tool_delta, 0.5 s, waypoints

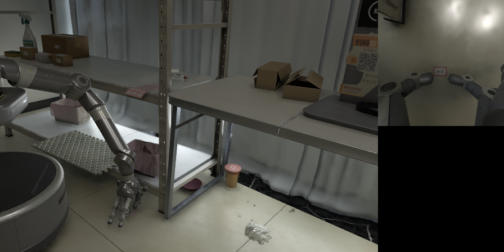R -245 937 1277, 8 100 -3, -44 1 -90, 30, tips 0 -27 158, 30 124 157, 0 26 160, -30 123 158. Camera 957, 1 36 93, 100 -3 0

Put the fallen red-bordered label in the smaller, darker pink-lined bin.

R500498512499500501501t500500500i500500500m500500500r500502499
